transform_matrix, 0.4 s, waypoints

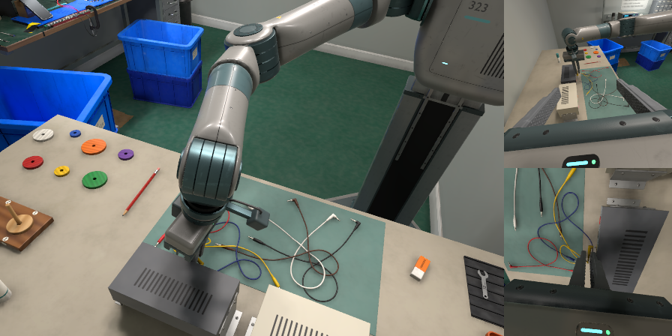R 757 -380 83, -5 -18 -98, 100 2 -6, 10. L 690 47 343, -3 -91 -42, -99 -2 11, 128. Camera 1031 -165 629, -68 -29 -68, -45 89 8
right matrix: -0.033 0.998 -0.053 0.757 0.983 0.023 -0.182 -0.380 -0.180 -0.058 -0.982 0.083; gripper: 0.010
left matrix: 0.109 -0.994 -0.026 0.690 -0.424 -0.023 -0.905 0.047 0.899 0.110 -0.424 0.343; gripper: 0.128

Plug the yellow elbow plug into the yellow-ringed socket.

right matrix: -0.040 0.998 -0.040 0.755 0.983 0.032 -0.179 -0.372 -0.178 -0.046 -0.983 0.106; gripper: 0.000
left matrix: 0.107 -0.994 -0.025 0.690 -0.423 -0.023 -0.906 0.047 0.900 0.108 -0.423 0.343
